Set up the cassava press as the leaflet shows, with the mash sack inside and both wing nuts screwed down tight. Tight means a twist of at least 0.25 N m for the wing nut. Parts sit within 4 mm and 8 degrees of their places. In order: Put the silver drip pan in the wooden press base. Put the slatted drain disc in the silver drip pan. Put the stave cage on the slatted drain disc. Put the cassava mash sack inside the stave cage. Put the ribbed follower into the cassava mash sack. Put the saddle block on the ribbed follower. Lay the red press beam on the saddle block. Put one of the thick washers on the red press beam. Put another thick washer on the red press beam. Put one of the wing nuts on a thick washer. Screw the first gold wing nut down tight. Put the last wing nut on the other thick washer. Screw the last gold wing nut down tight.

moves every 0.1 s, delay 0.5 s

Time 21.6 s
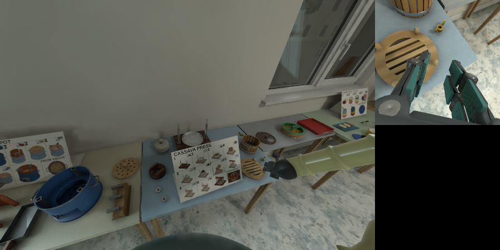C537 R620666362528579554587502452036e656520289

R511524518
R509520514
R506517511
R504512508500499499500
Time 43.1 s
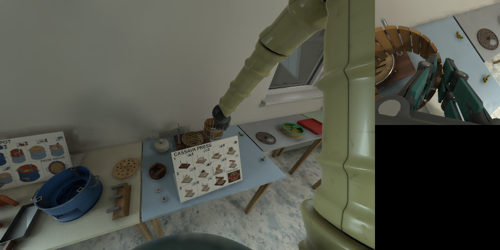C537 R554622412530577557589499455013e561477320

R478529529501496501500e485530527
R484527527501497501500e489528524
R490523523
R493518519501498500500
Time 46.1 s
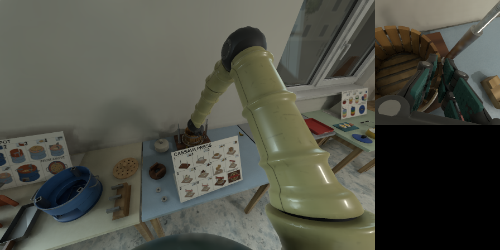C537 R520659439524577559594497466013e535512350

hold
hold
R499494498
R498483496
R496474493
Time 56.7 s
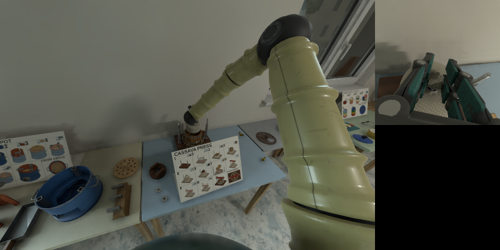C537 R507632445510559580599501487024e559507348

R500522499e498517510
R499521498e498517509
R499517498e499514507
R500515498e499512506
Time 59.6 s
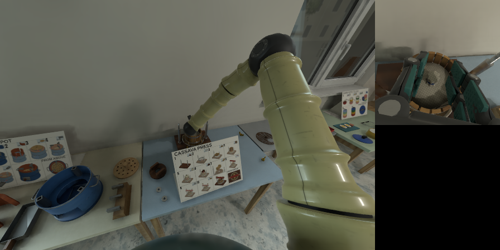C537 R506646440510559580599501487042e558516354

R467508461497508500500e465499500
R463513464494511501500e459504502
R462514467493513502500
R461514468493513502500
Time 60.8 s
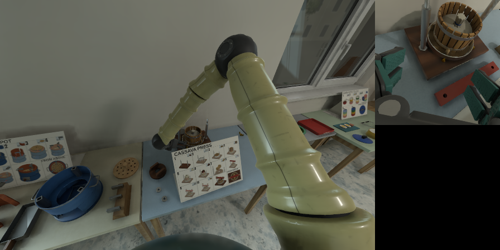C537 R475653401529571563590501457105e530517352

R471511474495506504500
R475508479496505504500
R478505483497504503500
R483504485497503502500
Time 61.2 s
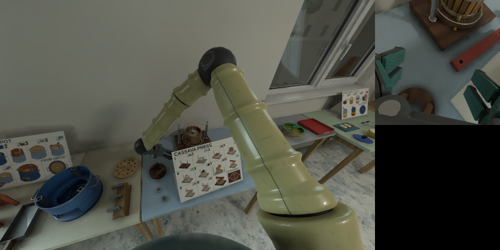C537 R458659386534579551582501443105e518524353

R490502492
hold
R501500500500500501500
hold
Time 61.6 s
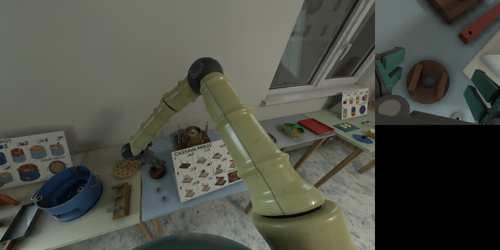C537 R446664374534585541577501436105e511531354

hold
R503511504
R507522507
R509527508
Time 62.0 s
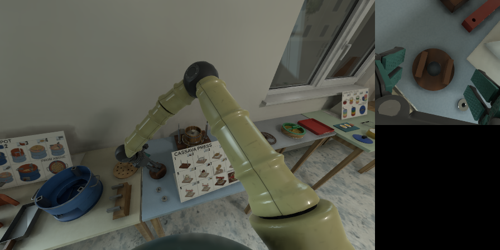C537 R441665370534586538575500434105e508533354

R509525509
R508520507
R506515506
R505512505
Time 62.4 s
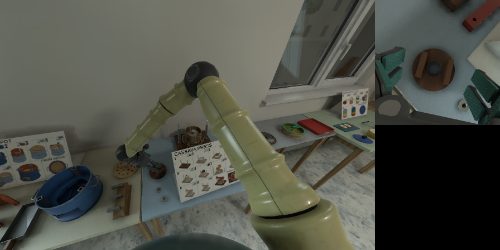C537 R441667371533586538575501434105e508534354

R504510503
hold
hold
R500499500
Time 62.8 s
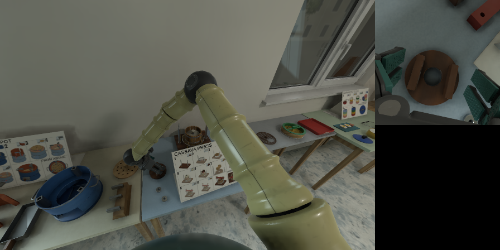C537 R445678375533586538575501433105e508541357

hold
R500500501500500500460
R500500500500500500460
R500500500500500500460
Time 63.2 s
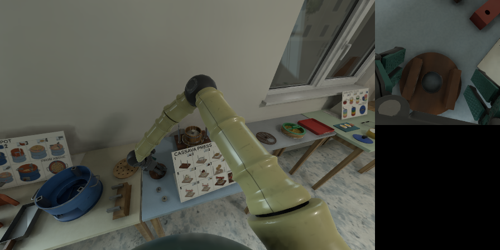C537 R447682376533586538575501433105e509544358

R500500500500500500460
R500500500500500500490
R500500500500500500490
R500498500500500500490
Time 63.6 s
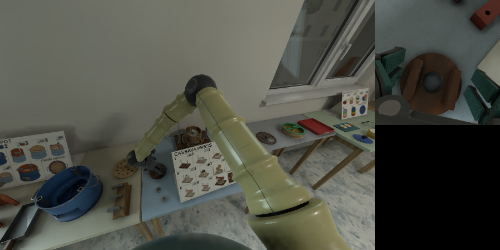C537 R447682377533586538575501433103e509544358

R500492500
R499484500
R499478499
R500475499
R500474500
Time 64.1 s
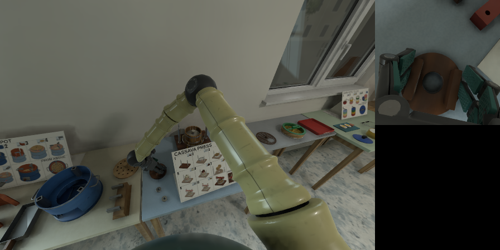C537 R447682377533586538575501433081e509544358

R500477500
R500486500
hold
R500500500
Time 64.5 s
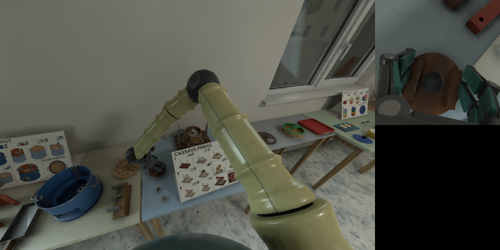C537 R447674376533586538575501434081e510540357

hold
R502498502
R512493511500503500500
R524487521500506500500
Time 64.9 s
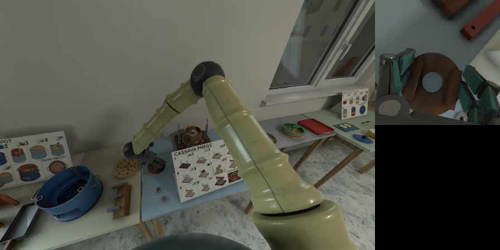C537 R447667377533586538575501434081e513533356

R533482526500507500500
R537479526500508500500
R538477526500508500500
R539477526500508499500
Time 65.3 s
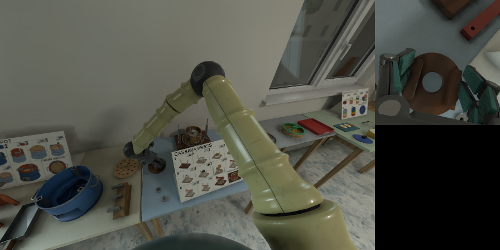C537 R448666377533586538574501433081e514533356

R539477526500508499500
R538478526500508500500
R538478526500508500500
R539479526500508499500
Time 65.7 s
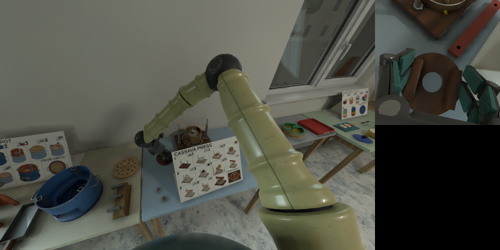C537 R462658389537587534566501425081e526528357

R538480528500508499500
R536481530500508500500
R536483532500508500500
R535485534500508499500
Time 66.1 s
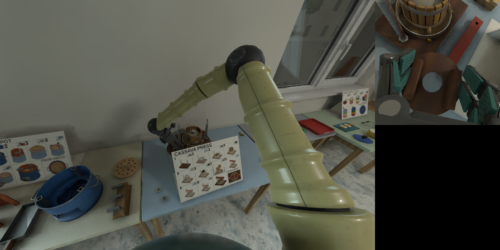C537 R479648401540587529557501418081e542522357

R531489537501508499500
R526494539501508499500
R519501537501507499500
R512505535501506500500
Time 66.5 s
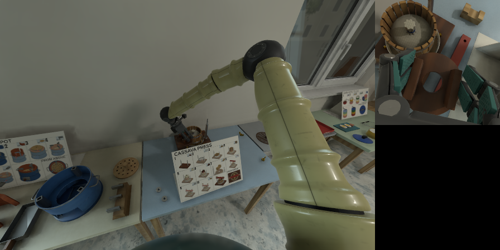C537 R495640414544587524547501412081e555519356

R505508529501504500500
R500509524501503500500
R497510518501503500500
R496508513500502500500
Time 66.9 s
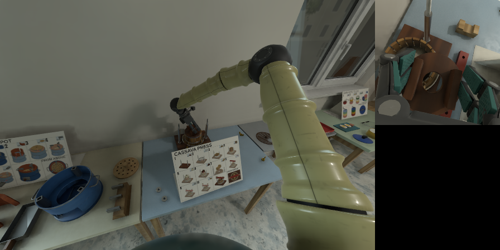C537 R508636430547586518535500406081e561522357

R497504506
R499500502501500500500
hold
hold
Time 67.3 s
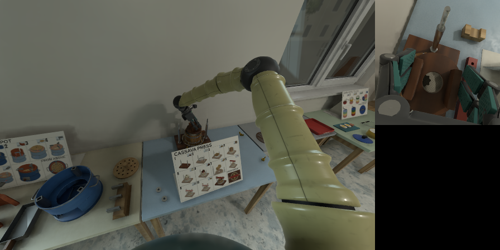C537 R511640441548587515529500404081e558530360

R497501499
R496504498
R497507498
R499510499
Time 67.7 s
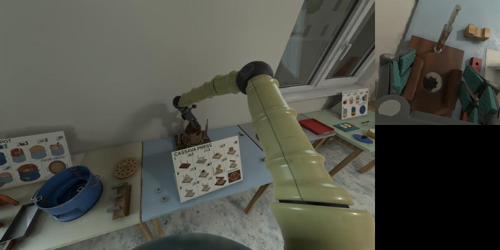C537 R510642445548586514527501404081e555534362

R500514500
R500515500
R500513499
R500510499
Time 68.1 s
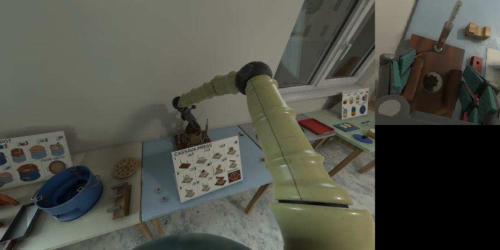C537 R509643445548586514527501404081e555534362

R500509499
R500507500
R500504500
hold
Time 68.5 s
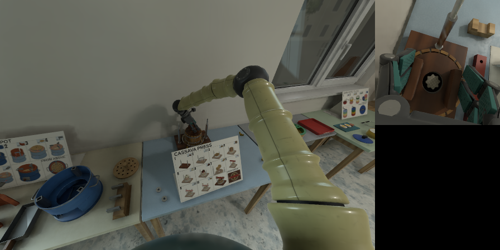C537 R509649445548586514527501404081e554538363

hold
hold
R499499500500500500513
hold
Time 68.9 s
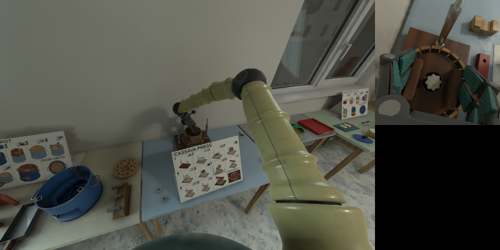C537 R509653445548586514527501404081e553540364

hold
hold
R500498500
R498489499
R495478498
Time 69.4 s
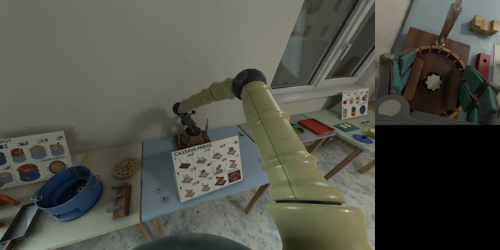C537 R509653445548586514527501404082e553540364

R492471497
R490472497
R493482499
R497495499
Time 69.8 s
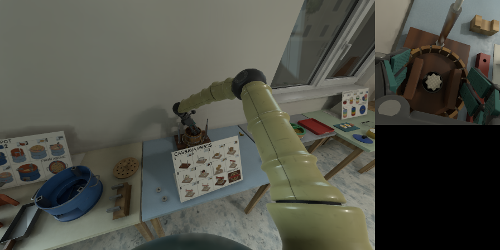C537 R509653445548586514527501404094e553540364

hold
hold
R508486497500492501473
R518472495499484502500
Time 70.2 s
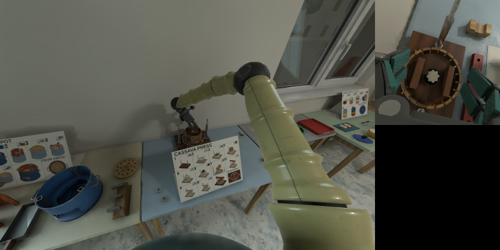C537 R506642444548587515528501404094e553534362

R526467493499482503500
R528473492498482503500
R530479492498481502500
R532485491498482502500
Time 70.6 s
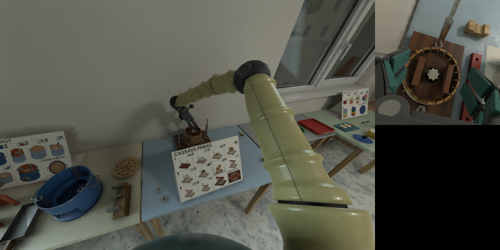C537 R505641444548586514527501404094e553533362

R536491489498482502500
R537498489497482502500e556500481
R536505489497481502500e555506482
R535510489497481502500e551508481
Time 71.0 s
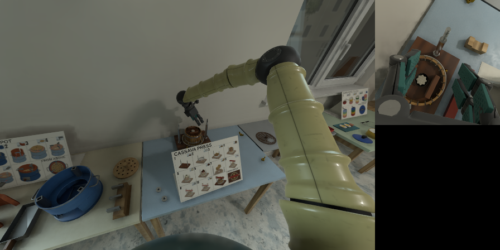C537 R515629441540588525551501414067e570522356

R534514489497482502500
R532518489497482502500
R532521490497481501500
R531524491497481501500
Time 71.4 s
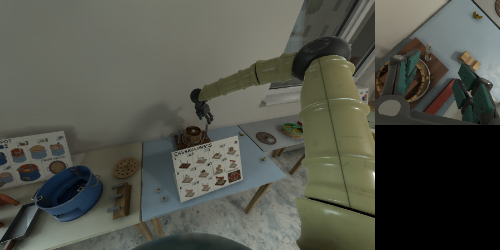C537 R530624437529590533573501432067e593518347

R528525490497482502500
R527526491497482501500
R525528491497481501500
R524530491497481501500
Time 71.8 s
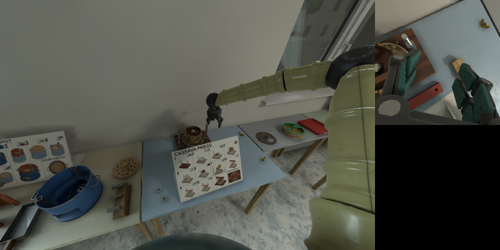C537 R546630432517592537590501456067e614522339

R523530492497482500500
R522531492497482500500
R520530492497482500500
R518528493498483500500
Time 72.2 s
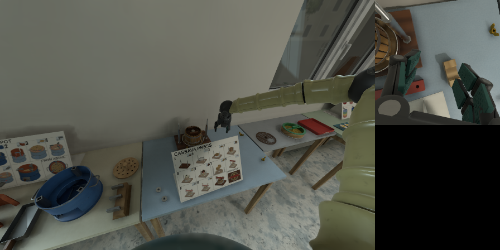C537 R559641429505593536599501483067e629531332

R514525495498486500500
R510520496498489500500
R505510498499494500500
R501502499500498500500
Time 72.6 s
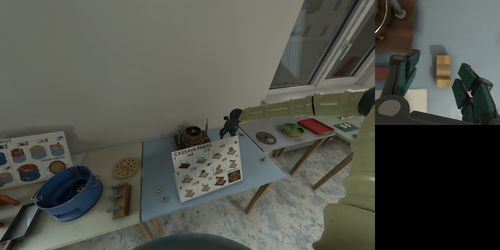C537 R569655425495594532599502511067e640541328

hold
hold
hold
R500500499
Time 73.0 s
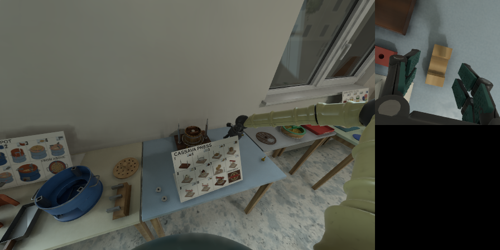C537 R576666423488595528594502533067e644548326

hold
hold
R499500499
hold
